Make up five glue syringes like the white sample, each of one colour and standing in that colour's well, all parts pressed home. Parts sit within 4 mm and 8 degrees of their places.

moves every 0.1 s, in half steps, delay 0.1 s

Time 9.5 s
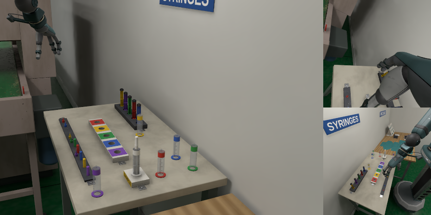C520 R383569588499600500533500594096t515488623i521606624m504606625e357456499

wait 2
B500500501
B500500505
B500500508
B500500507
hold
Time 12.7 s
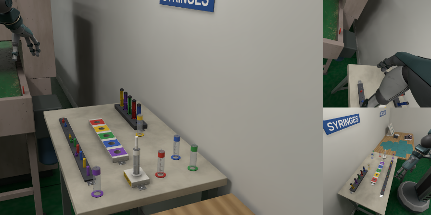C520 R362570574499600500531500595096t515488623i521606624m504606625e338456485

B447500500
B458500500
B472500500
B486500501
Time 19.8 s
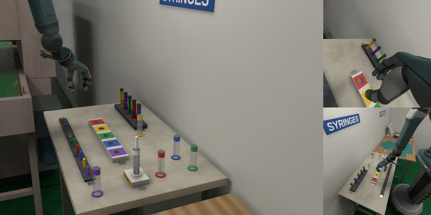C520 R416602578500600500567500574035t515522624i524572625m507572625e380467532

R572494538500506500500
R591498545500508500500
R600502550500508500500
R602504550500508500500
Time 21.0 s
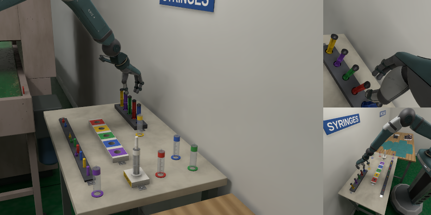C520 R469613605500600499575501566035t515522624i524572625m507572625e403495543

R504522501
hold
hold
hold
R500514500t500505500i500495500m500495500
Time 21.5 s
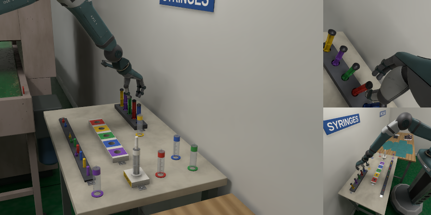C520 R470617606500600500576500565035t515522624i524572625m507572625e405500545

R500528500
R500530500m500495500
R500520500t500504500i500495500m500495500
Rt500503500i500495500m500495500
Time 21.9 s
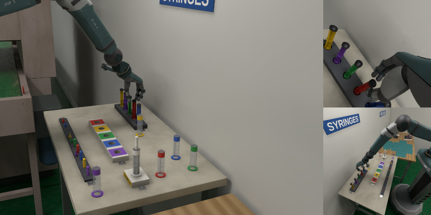C520 R470621606500600500576500565027t515526624i524567625m507568625e406503545

Rt500503500m500495500
Rt500503500i500495500m500495500
Rt500504500i500495500m500495500
Ri500495500m500495500
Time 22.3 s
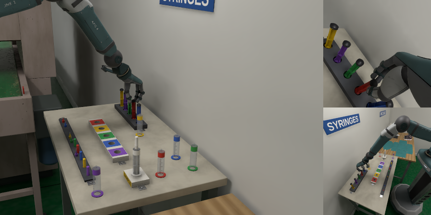C520 R470622606500600500576500565018t516529624i524562625m507562625e406504546

Rt500499500i500495500m500499500
Rt500504499i500498499m500497499
Rt501515496i499494498m499493497
R500498500t502521494i498493497m499491496
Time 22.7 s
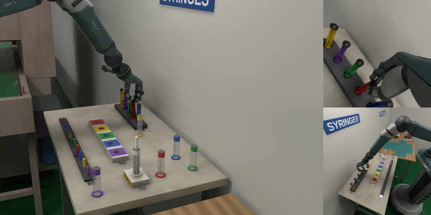C520 R470622606500600500576500565015t515529624i524558626m507559626e406504546

R500480500t501519494
R494462498t501518494i498491497m500490496
R472458488500498500500
R446466478498496499500
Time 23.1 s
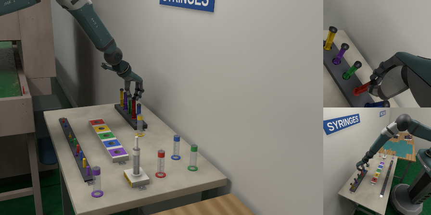C520 R470619606500600500576500565011t516532624i523558625m506559626e405501545

R419478470498494501500t501518494m499490495
R404492466499492502500t501521492i498490496m499489494
R397500462500492500500t502523492i498488496m498487494
R399502462500492500500t502525490i498487495m499487493
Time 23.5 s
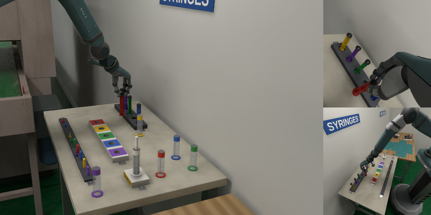C520 R454614600500600500573500568011t516532624i524558625m507559626e399489543

R408502467499492502500
R419502470499492502500
R442506479i497488495
R464510487499496502500
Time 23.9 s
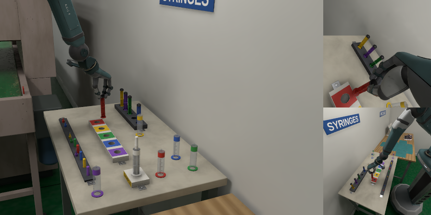C520 R435614592501600500569499572010t516533624i525557625m507558625e392482542

R483508495
R494504500
hold
hold
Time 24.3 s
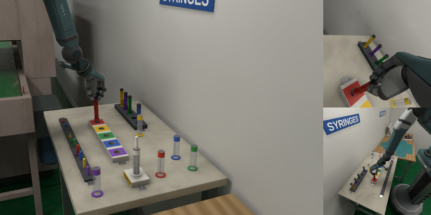C520 R430615590500600500568500573011t516532624i524557625m507558625e391481542

R501504502
R503508503501502502500
R503510503
R502512501
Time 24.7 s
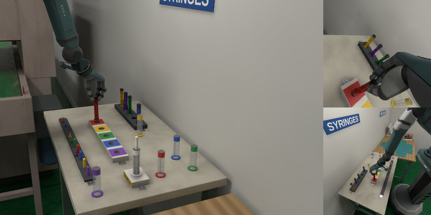C520 R430616591499600500568500573011t516532624i524557625m507558625e391482543

R501512498500500500500
R501514498
R500514500
R500514500
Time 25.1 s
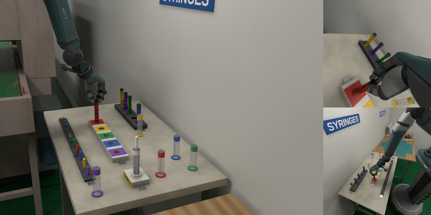C520 R431619591499600500569500573011t516532624i524557625m507558625e392484544

R500510500
hold
hold
R499512498
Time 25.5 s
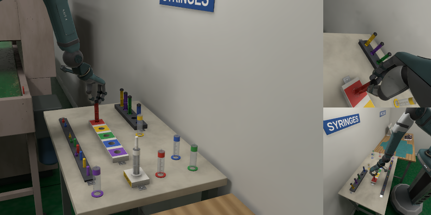C520 R431620591499600500569500573010t516532624i524557625m507558625e393485545

R499514498
R498516499
R500516500
hold
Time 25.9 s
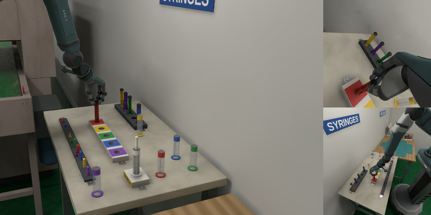C520 R431620591499600501569500573010t516532624i524557625m507558625e393485545

hold
hold
R499512498
R499514498
R499516498
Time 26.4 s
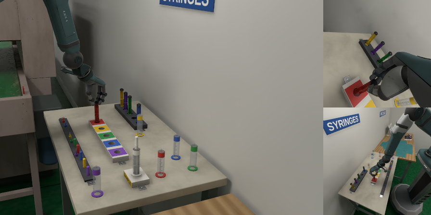C520 R431621591499600500569500573010t516532624i524557625m507558625e393486545

R500518500
R500518500
R500516500t503526490m498488495
R499514498
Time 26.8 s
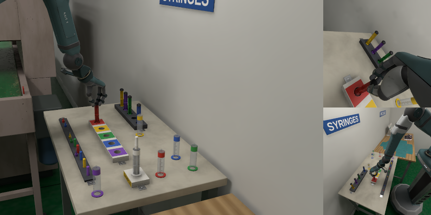C520 R431623591499600500569500573010t516532624i524557625m507558625e394487546

R499512498
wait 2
R501506498t501513496i499494498m500494498
R501500498t501500500i500499500m500499500
Rt500498500i500502500m500502500
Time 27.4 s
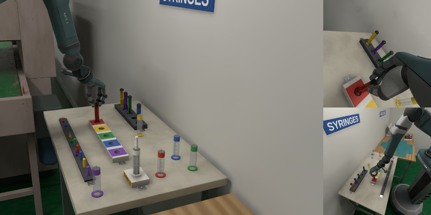C520 R431623591499600500569500573010t516532624i524557625m506558625e394487546

Rt500496500i500504500m500504500
Rt500491500i500512500m500512500
R500498500t499489500i500515500m500514500
R500478500t500493500i499511500m500510500
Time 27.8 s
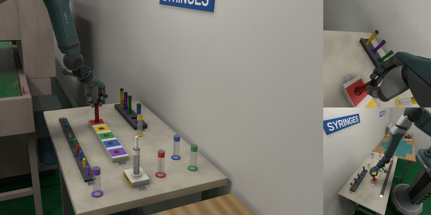C520 R431623591499600500569501573020t516528624i524562625m506563626e394487546

R501460504t500498500i499504500m501503500
R507456521500498500500
R515462542500496500500t500501500i500499500
R527476570500494500500
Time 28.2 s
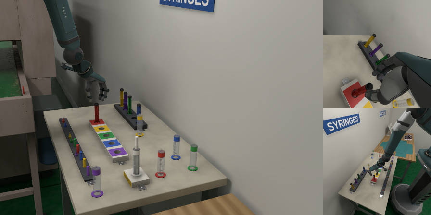C520 R431616593499600500568500573036t515521624i523572625m506572626e392483544

R535490589500492500500
R536498598500492500500
R536500598500492500500
R537502596501494498500
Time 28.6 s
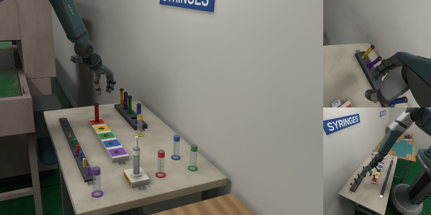C520 R438613610499600500565501576035t515522624i524572625m507572626e391487548

R534504597502494499500
R534504597501494498500
R535504595501494498500
R531506586
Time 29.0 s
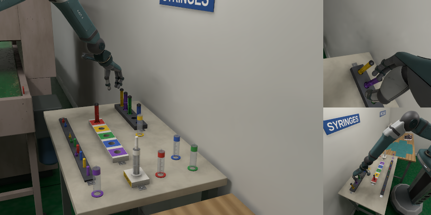C520 R445614630499600499561501579035t515522624i524572625m507572626e393499555

R527510572502496499500
R519514549
R511516528
R503512511
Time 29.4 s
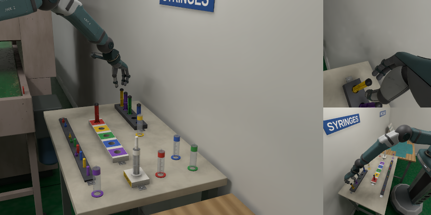C520 R451616645500600499558501581035t515522624i524572625m507572626e394514561

hold
R500502500500500500500
hold
R501500498
